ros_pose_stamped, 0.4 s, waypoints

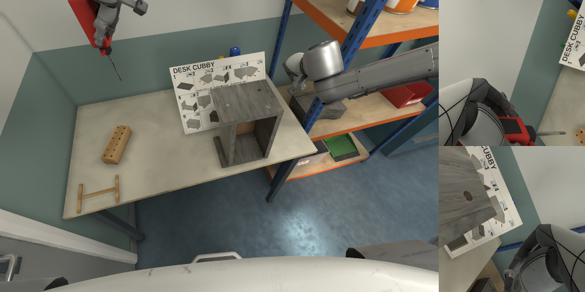R 682 -328 1106, 22 -43 -88, 94 34 6, 2, tips 18 38 122, 19 64 124, 7 48 70, -11 45 61. L 663 237 1304, 1 53 -85, -100 5 2, 35, tips 14 -24 134, 24 -76 136, 6 -76 135, -11 -75 131. Base. Head -5 56. Camera 127 -8 1572, 55 -5 -83, -9 -100 0
right_pose: {position: {x: 0.6821, y: -0.3284, z: 1.1056}, orientation: {x: 0.562, y: 0.789, z: -0.116, w: 0.220}}
right_gripper: {position: 0.0017}
right_thumb: {thumb_x: 0.0176, thumb_y: 0.0382, thumb_z: 0.1220}
right_index: {index_x: 0.0187, index_y: 0.0641, index_z: 0.1235}
right_middle: {middle_x: 0.0069, middle_y: 0.0480, middle_z: 0.0697}
right_ring: {ring_x: -0.0115, ring_y: 0.0455, ring_z: 0.0614}
left_pose: {position: {x: 0.6632, y: 0.2371, z: 1.3043}, orientation: {x: -0.660, y: 0.698, z: 0.199, w: 0.193}}
left_gripper: {position: 0.0354}
left_thumb: {thumb_x: 0.0143, thumb_y: -0.0242, thumb_z: 0.1336}
left_index: {index_x: 0.0243, index_y: -0.0759, index_z: 0.1358}
left_middle: {middle_x: 0.0062, middle_y: -0.0757, middle_z: 0.1347}
left_ring: {ring_x: -0.0111, ring_y: -0.0749, ring_z: 0.1312}
base: {forward: 0.0000, left: 0.0000, turn_left: 0.000}
head: {pan: -0.089, tilt: 0.976}

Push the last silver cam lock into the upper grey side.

right_pose: {position: {x: 0.6652, y: -0.2525, z: 1.1537}, orientation: {x: 0.671, y: 0.696, z: -0.173, w: 0.186}}
right_gripper: {position: 0.0000}
right_thumb: {thumb_x: 0.0176, thumb_y: 0.0427, thumb_z: 0.1207}
right_index: {index_x: 0.0195, index_y: 0.0598, index_z: 0.1215}
right_middle: {middle_x: 0.0069, middle_y: 0.0481, middle_z: 0.0698}
right_ring: {ring_x: -0.0115, ring_y: 0.0455, ring_z: 0.0613}
left_pose: {position: {x: 0.6639, y: 0.2376, z: 1.3048}, orientation: {x: -0.660, y: 0.698, z: 0.199, w: 0.193}}
left_gripper: {position: 0.0203}
left_thumb: {thumb_x: 0.0263, thumb_y: -0.0752, thumb_z: 0.1096}
left_index: {index_x: 0.0220, index_y: -0.0470, index_z: 0.1257}
left_middle: {middle_x: 0.0061, middle_y: -0.0616, middle_z: 0.1296}
left_ring: {ring_x: -0.0119, ring_y: -0.0666, ring_z: 0.1291}
base: {forward: 0.0000, left: -0.0001, turn_left: 0.000}
